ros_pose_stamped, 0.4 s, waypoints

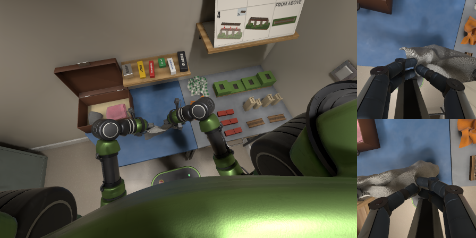R 371 -57 267, 23 15 -96, -5 -99 -16, 0, tips 0 -6 141, 12 9 144, -12 9 144. L 371 82 265, 23 -14 -96, 5 -99 15, 0, tips 0 8 141, 12 -8 144, -12 -8 144. Base. Camera 90 -14 939, 40 -10 -91, -24 -97 0
right_pose: {position: {x: 0.3711, y: -0.0570, z: 0.2669}, orientation: {x: -0.990, y: 0.036, z: -0.114, w: 0.078}}
right_gripper: {position: 0.0000}
right_thumb: {thumb_x: 0.0000, thumb_y: -0.0058, thumb_z: 0.1413}
right_index: {index_x: 0.0115, index_y: 0.0085, index_z: 0.1439}
right_middle: {middle_x: -0.0115, middle_y: 0.0085, middle_z: 0.1437}
left_pose: {position: {x: 0.3707, y: 0.0823, z: 0.2653}, orientation: {x: 0.990, y: 0.033, z: 0.112, w: 0.074}}
left_gripper: {position: 0.0000}
left_thumb: {thumb_x: 0.0000, thumb_y: 0.0075, thumb_z: 0.1413}
left_index: {index_x: 0.0115, index_y: -0.0077, index_z: 0.1438}
left_middle: {middle_x: -0.0115, middle_y: -0.0081, middle_z: 0.1443}
base: {forward: 0.0000, left: 0.0000, turn_left: 0.000}

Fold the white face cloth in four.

right_pose: {position: {x: 0.3710, y: -0.0570, z: 0.2672}, orientation: {x: -0.990, y: 0.036, z: -0.115, w: 0.078}}
right_thumb: {thumb_x: 0.0000, thumb_y: 0.0121, thumb_z: 0.1312}
right_index: {index_x: 0.0115, index_y: -0.0065, index_z: 0.1368}
right_middle: {middle_x: -0.0115, middle_y: -0.0054, middle_z: 0.1378}
left_pose: {position: {x: 0.3706, y: 0.0823, z: 0.2654}, orientation: {x: 0.990, y: 0.033, z: 0.112, w: 0.074}}
left_thumb: {thumb_x: 0.0000, thumb_y: -0.0097, thumb_z: 0.1320}
left_index: {index_x: 0.0115, index_y: 0.0064, index_z: 0.1376}
left_middle: {middle_x: -0.0115, middle_y: 0.0071, middle_z: 0.1370}
